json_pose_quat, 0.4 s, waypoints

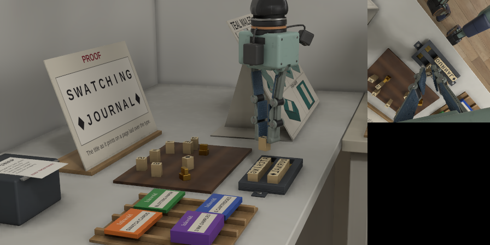R 378 116 84, 1 0 -100, -95 32 -1, 17. Camera -37 1144 377, 49 -84 -24, -87 -49 -3
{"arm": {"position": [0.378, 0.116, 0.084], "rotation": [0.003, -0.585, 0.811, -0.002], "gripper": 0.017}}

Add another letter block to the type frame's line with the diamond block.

{"arm": {"position": [0.349, 0.093, 0.074], "rotation": [0.001, -0.751, 0.661, 0.001], "gripper": 0.011}}
